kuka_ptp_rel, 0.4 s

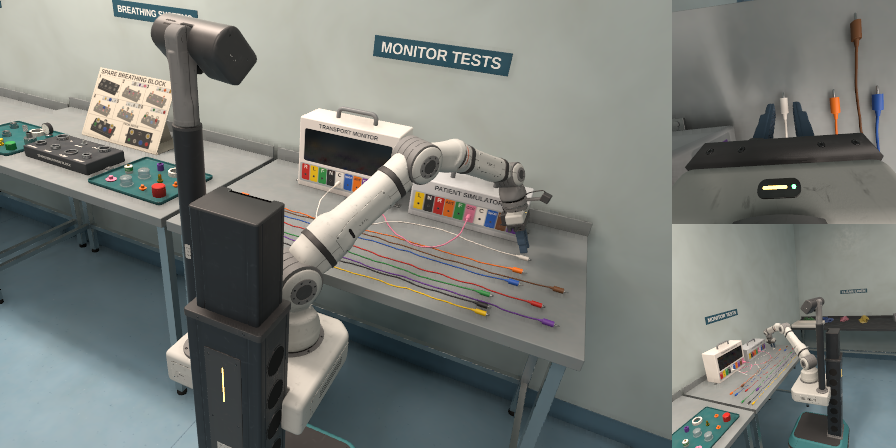R joints 34 48 63 -25 59 70, 615 -476 863, -3 -41 -91, -100 6 1, 25. Torso joints 351. Base. Camera -748 -417 1557, 82 32 -47, 40 -91 7

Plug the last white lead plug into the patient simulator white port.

PTP_REL {A1 0.12, A2 0.41, A3 0.06, A4 -0.37, A5 -0.43, A6 0.48}
